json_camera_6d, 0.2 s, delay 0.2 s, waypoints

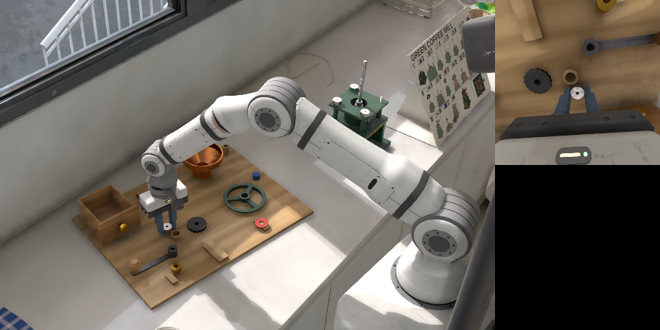R -207 156 1698, -1 77 64, -82 36 -44, 25. Base. Camera 1233, 2 -77 -64
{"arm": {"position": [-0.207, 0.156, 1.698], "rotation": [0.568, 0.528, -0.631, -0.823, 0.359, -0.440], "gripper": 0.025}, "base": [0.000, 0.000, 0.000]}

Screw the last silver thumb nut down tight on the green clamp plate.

{"arm": {"position": [-0.197, 0.131, 1.682], "rotation": [0.568, 0.530, -0.630, -0.823, 0.352, -0.446], "gripper": 0.000}, "base": [0.000, 0.000, 0.000]}
